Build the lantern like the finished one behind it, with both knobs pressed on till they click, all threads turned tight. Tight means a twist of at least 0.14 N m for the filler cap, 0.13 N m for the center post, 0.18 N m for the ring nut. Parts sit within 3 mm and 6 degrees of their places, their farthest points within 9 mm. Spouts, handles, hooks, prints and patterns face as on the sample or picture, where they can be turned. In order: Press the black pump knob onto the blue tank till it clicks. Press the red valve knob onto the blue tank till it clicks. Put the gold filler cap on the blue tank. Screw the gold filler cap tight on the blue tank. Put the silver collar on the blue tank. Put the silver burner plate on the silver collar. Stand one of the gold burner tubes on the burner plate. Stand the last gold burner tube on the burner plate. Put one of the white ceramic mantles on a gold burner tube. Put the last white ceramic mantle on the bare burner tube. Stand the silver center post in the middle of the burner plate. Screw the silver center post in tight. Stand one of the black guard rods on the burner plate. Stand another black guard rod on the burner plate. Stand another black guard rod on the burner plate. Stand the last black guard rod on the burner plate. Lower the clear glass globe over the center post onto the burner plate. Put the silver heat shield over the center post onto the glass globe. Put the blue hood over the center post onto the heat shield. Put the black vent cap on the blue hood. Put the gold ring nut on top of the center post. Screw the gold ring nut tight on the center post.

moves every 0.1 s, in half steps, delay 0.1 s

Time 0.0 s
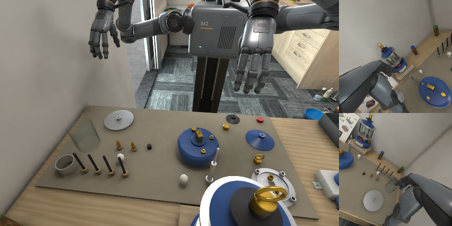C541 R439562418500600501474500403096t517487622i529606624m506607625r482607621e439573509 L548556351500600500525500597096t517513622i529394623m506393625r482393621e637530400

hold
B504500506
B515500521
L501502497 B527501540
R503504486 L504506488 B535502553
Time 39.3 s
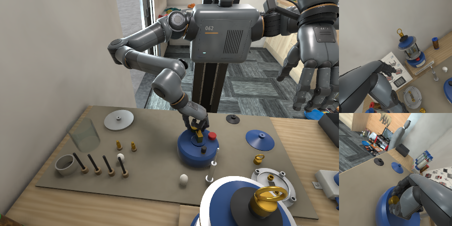C541 R522618363500600499599500487018t515529623i525564624m506564624r486543556e445570434 L571555333500600500508500600096t517513622i529394623m506393625r482393621e651530397

hold
Rt503513497i499492498m500494498
Rt500504499i500497499m500498499
R498502498t499500500i500501500m500501500
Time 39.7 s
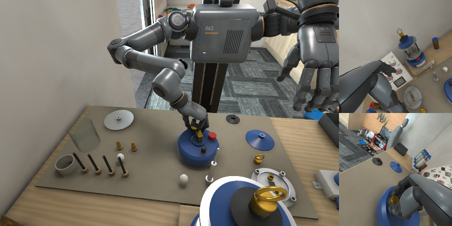C541 R522618363500600499599500486019t516529623i525564625m506563624r486543556e444570434 L571555333500600500508500600096t517513622i529394623m506393625r482393621e651530397

Rt499499500i500501500m500501500
R500502500502496502500t499498500i500502500m500502500
R500500500502468502500t500497500i500502500m500502500
R500498498500438500500t500496500i500503500m500504500
R500496498500422500500t500498500
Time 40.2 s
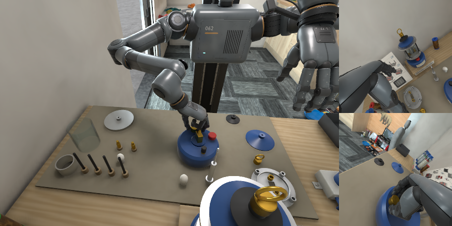C541 R521618363500600500600500496024t516526623i525567625m506566625r486543556e446571432 L571555333500600500508500600096t517513622i529394623m506393625r482393621e651530397

R502496500500420500500e544502441
R502498500500420502500i500501500r500499503
R502498500500422502500t501501500i500499500r501497511
R502498500500422502500m500499500r500498507
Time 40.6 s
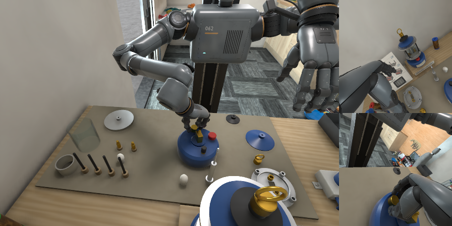C541 R521618363500600500585500552029t516524623i526569625m506569624r486543557e455572420 L571556332500600500508500600096t517513622i529394623m506393625r482393621e651530397

R500500500500426502500r500499506e543482455
R500500502500452500500r500500503
hold
hold
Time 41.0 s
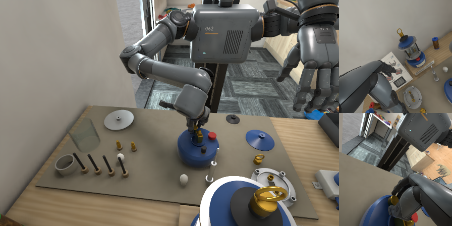C541 R522618363500600500550500587027t516525623i525568625m506568624r487541565e464570411 L571556332500600500508500600096t517513622i529394623m506393625r482393621e651530397

Rt500502500i500497500m500497500
Rt500504500i499495500m500495500
Ri499494500
Rt500499500i500497500m500495500
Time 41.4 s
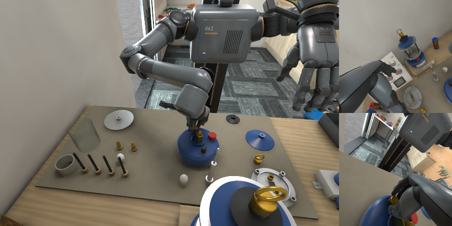C541 R522618363500600500550500587024t517526623i525566625m506566625r487541567e464570411 L571555333500600500508500600096t517513622i529394623m506393625r482393621e651530397

Rt501503499i500497499m500499499
Rt501511497i500494498m500496498r500500498
Rt502519495i499491497m500493497r500500497
R500500498t502520495i499490497m500492497
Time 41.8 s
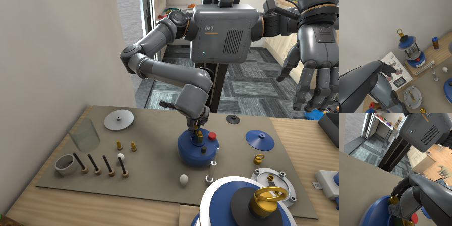C541 R522618363500600500550500587020t517527623i525564625m506564624r487541566e463570411 L571555333500600500508500600096t517513622i529394623m506393625r482393621e651530397

Ri499489497m500491497r500500497
Rr500500497
R500500500500506500500
R500500500500532500500r500500497
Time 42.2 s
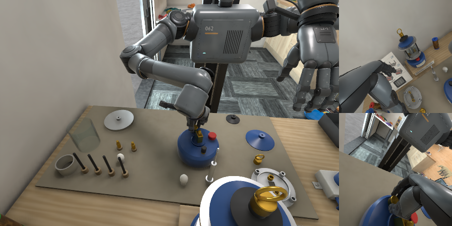C541 R522618363500600500550500586019t517529623i525564625m506564624r487541562e464570411 L571555333500600500508500600096t517513622i529394623m506393625r482393621e651530397

R500502500500562500500
R500502500500578500500e451498546
R500500500500580498500r500501497
R500502500500580498500
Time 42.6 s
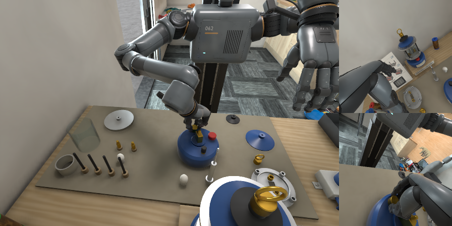C541 R522618363499600500583501555019t517529623i525564625m506564625r487541560e457570417 L571555333500600500508500600096t517513622i529394623m506393625r482393621e651530397

R500502500500580498500
R498502500500580500500t502516496i499489497m500493497r500501499
R498502498500574500500t501513496i499492497m500494497e462480552
R498502498500546498500t500504499i500497499m500498499
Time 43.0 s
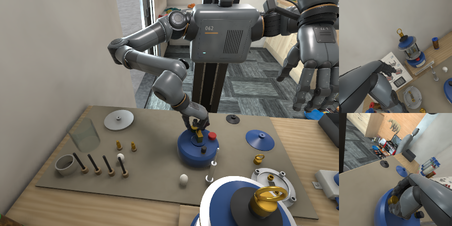C541 R522618363499600500600501499019t516529623i525565625m506564625r487542557e447569430 L571555333500600500508500600096t517513622i529394623m506393625r482393621e651530397

Rt500499500i500501500m500501500r500499501
Rt500499500i500501500
Rt501498500i500502500m500501500
R500500500t500498500i500502500m500502500
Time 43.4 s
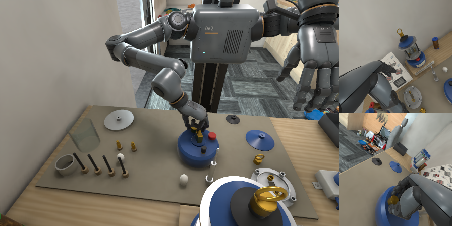C541 R521618363500600500599500485022t516527623i525567625m506565625r487541558e444567434 L571555333500600500508500600096t517513622i529394623m506393625r482393621e651530397

Rt500496500i500504500m500504500
Rt500497500
Rm500503500r500500502
Rr500499505
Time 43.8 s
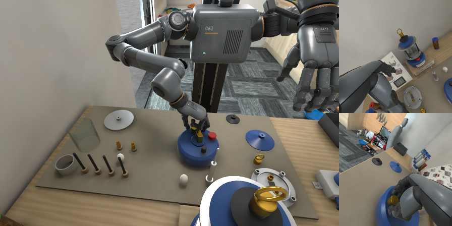C541 R521618363500600500599500486030t516524623i526571625m506569625r487541558e444567434 L571555333500600500508500600096t517513622i529394623m506393625r482393621e651530397

Rr500499506
Ri500499499r500499506
Rr500500504
hold
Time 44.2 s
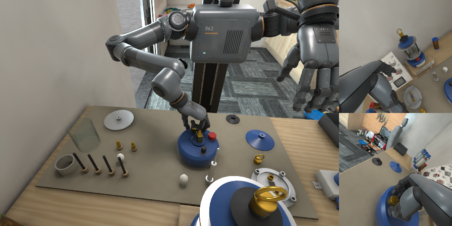C541 R521618363500600500599500486030t516524623i526570625m506570625r487540565e444567434 L571556333500600500508500600096t517513622i529394623m506393625r482393621e651530397

hold
R500500500500468500500r500500501
R502502502500434502500
R504502499500420502500
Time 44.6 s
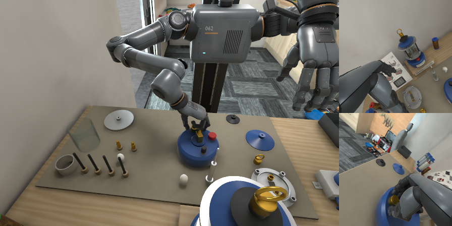C541 R521618363500600500600500502030t516523623i526570624m506570625r487540566e445567432 L571555333500600500508500600096t517513622i529394623m506393625r482393621e651530397

R502500498500420500500
R502498500500420500500
R500498502500420502500t500502500i500499500m500498500
R500500502500420502500t501503499i500499500e550490448
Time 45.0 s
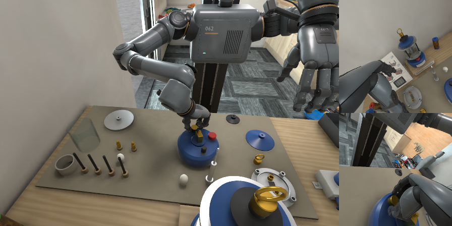C541 R522618363501600499581500558030t516524623i526570624m506570625r487540567e454570420 L571556332500600500508500600096t517513622i529394623m506393625r482393621e651530397

R500500500500426502500t501509499i500497500m500495499r500500498
R500500500500454502500t501500500i500501500m500499499r500500499
Rt500506499i500498500m500497499r500500499
Rt499498501i500500501m500502501r500500501
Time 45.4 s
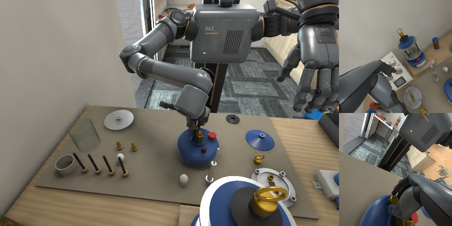C541 R522618363500600500549500587025t517527623i526569624m506567624r487540566e463569411 L571556332500600500508500600096t517513622i529394623m506393625r482393621e651530397

Rt499498501m500499501
Ri500496500m500496500
Ri499494500m500495500
Ri499494500m500495500
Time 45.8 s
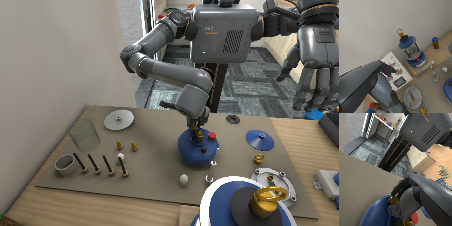C541 R522618363500600500550500587024t516525624i525566625m506565624r487540566e463569411 L571555333500600500508500600096t517513622i529394623m506393625r482393621e651530397

Rt500502500i500499500m500501500
Rt501510498i500496498m500497498r500500499
Rt502517496i499493497m500494497r500500497
Rt502521494i499490497m500491497
Rt502519494i499490497m500491496r500500497
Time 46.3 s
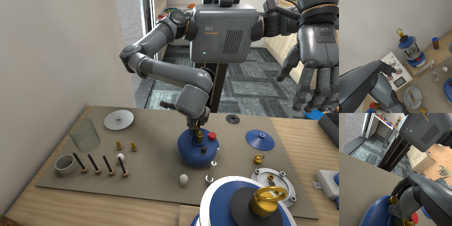C541 R522618363500600500550500587020t516527624i525564625m506563624r487540565e463569411 L571556333500600500508500600096t517513622i529394623m506393625r482393621e651530397

Ri499489497m500490497r500500497
R500498500500504500500r500500497
R500498500500532500500t502516496i499491497m500492497r500500497
R500500500500564500500t502513497i499492498m500493497r500500497
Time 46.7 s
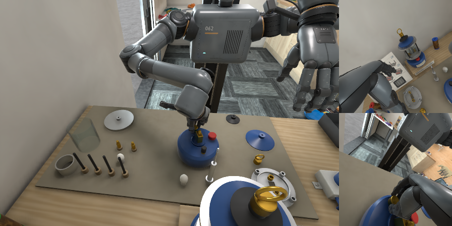C541 R522618363500600500551500586019t516528623i525564625m506563624r487540561e463569411 L571556332500600500508500600096t517513622i529394623m506393625r482393621e651530397

R500500500500578498500t502514496
R500500500500580498500t502516495i499491497m500492497r500501498
R500500500500580500500t502519495i499490497r500501498
R500500500500580500500t502519494m500491496e450484559
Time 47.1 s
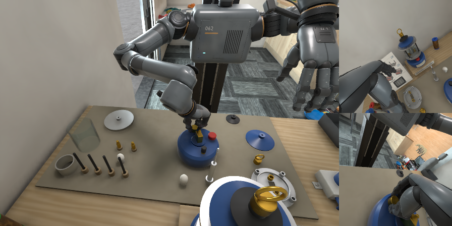C541 R522618363500600500587500549019t516528623i525564625m506563624r487541559e454570420 L571555333500600500508500600096t517513622i529394623m506393625r482393621e651530397

R498500500498580498500r500501499
R498500500498574498500t502514496i499492497m500493497
R498500500500546498500t501505499i500497499m500498499
Rt500499500i500501500m500501500r500499501
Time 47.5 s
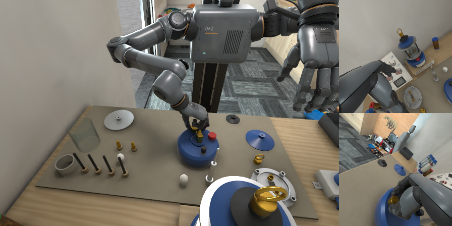C541 R522618363500600500600500493019t516528623i525564625m506563624r487542557e445567432 L571555333500600500508500600096t517513622i529394623m506393625r482393621e651530397

R500500500500502500500t500498500i500501500
Rt500498500i500501500m500501500
Rt500498500i500502500m500502500
Rt500496500i500504500m500504500
